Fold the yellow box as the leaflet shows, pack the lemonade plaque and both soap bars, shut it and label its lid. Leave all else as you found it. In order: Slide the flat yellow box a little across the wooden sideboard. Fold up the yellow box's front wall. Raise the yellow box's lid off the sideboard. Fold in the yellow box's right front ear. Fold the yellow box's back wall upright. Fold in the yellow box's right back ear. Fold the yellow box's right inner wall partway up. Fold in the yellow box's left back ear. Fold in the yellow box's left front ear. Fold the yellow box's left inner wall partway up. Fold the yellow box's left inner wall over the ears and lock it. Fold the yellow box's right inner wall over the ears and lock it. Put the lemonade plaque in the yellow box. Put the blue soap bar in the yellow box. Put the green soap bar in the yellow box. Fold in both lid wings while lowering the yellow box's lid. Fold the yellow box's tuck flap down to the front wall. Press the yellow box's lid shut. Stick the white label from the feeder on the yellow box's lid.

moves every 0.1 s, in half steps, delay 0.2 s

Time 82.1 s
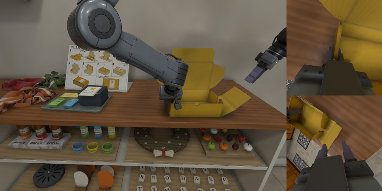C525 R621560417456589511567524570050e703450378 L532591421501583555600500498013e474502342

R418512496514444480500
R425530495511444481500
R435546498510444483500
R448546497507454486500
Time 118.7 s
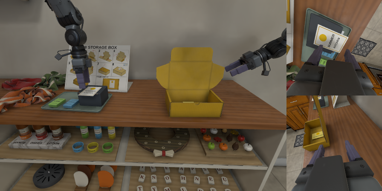C525 R611556443416553513515499599070e696454398 L423567428501600499501499400074e416437384

L461546508501524503500
R503500499 L489536499502514501500
L498514499
hold
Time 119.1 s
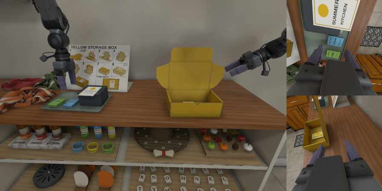C525 R611556443416553513515499599070e696454398 L408573431500600500481500402074e417443387

hold
hold
hold
hold
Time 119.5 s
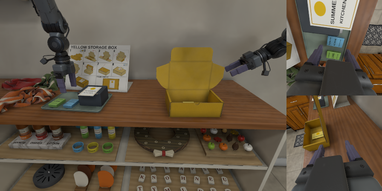C525 R611556443416553513515499599070e696454398 L408574431500600501480500402074e417443387

L499528497500500500511
L497558496e514542527
L503572495e519552529
L500566500
L498558495
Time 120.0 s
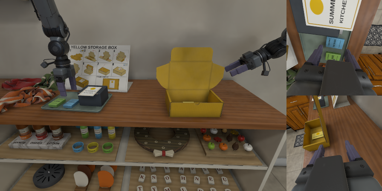C525 R611556442416553513515499599070e696454398 L408582430500600500480500402077e420451391

L500546500
L500526500
hold
hold
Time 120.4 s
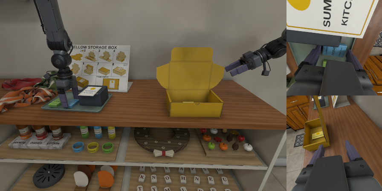C525 R611556443416553513515499599070e696454398 L408594430500600500480500402085e424459394

hold
hold
hold
hold
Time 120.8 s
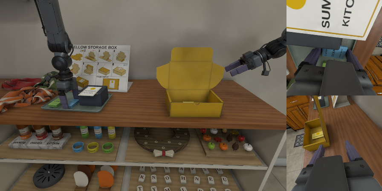C525 R611556443416553513515499599070e696454398 L408594430500600501480500402085e424459394

L500500500500500500497
hold
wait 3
L500500500500500500497
hold
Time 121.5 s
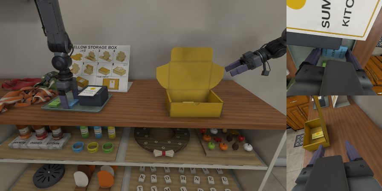C525 R611556443416553513515499599070e696454398 L408594430500600501480500402082e424459394

L500500500500500500497
hold
L500500500500500500497
hold
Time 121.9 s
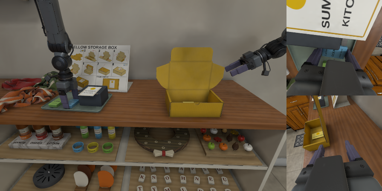C525 R611556443416553513515499599070e696454398 L408594430500600501480500402075e424459394

hold
L500482500
L500450500
L497422501
L497406501
L517408497
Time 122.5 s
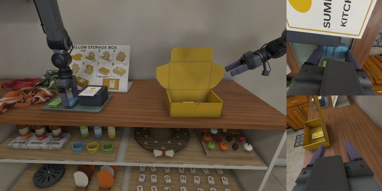C525 R611556443416553513515499599070e696454398 L408587430500600501480501402075e420451391

L546420491
L579448482498498499500
L606478477498496499500
L622498476500496500500
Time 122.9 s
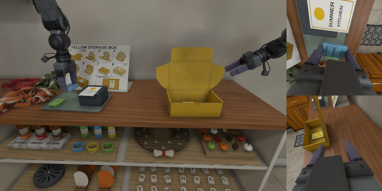C525 R611556443416553513515499599070e696454398 L414568428499600501480501402075e416436384

L627502474500496500500
L626502473501496498500
L625502475501496498500
L626502473498496499500
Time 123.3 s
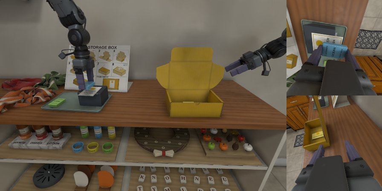C525 R611556443416553513515499599070e696454398 L441567423499600500483500401075e416438384

L626502473498496499500
L625500475500496500500
L625500475500496500500e528566540
L626502473e536574546
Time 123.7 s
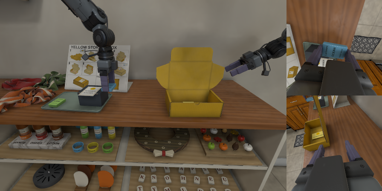C525 R611556443416553513515499599070e696454398 L468567416499600500487500401075e419449389

L625502475500496500500e548584547
L625502475498496499500e563592550
L627502480498496499500e580596556
L627502489500496500500e598598560
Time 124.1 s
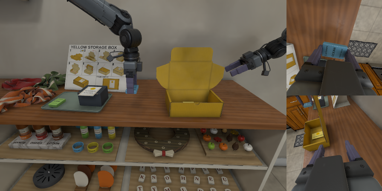C525 R611556443416553513515499599070e696454398 L496567410499600500489500401075e430467400

L627504498500496500500e616590564
L628506506500496500500e630564584
L629506513500496500500e641530605
L626506518500496500500e648502608
